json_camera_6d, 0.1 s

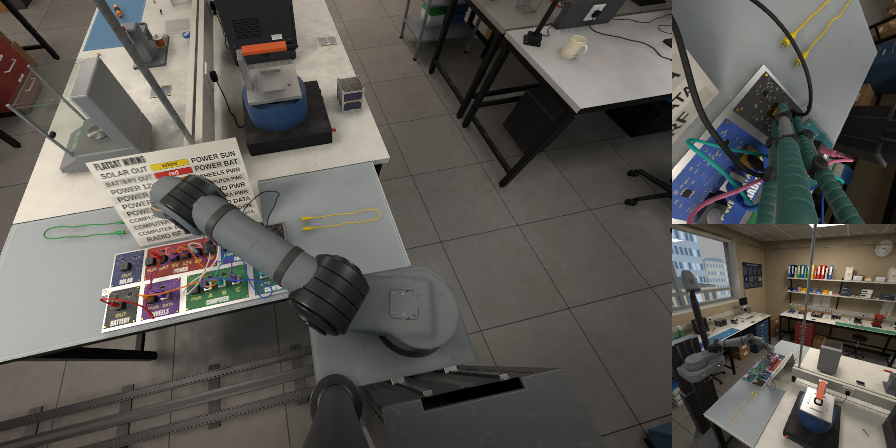R -232 34 872, 61 30 73, 76 -47 -44, 16. Base. Camera 1708, 0 -46 -89
{"arm": {"position": [-0.232, 0.034, 0.872], "rotation": [-0.213, -0.831, 0.515, 0.765, -0.469, -0.442], "gripper": 0.016}, "base": [0.000, 0.000, 0.000]}

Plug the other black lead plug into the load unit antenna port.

{"arm": {"position": [-0.233, 0.030, 0.864], "rotation": [-0.211, -0.830, 0.515, 0.763, -0.470, -0.444], "gripper": 0.027}, "base": [0.000, 0.000, 0.000]}
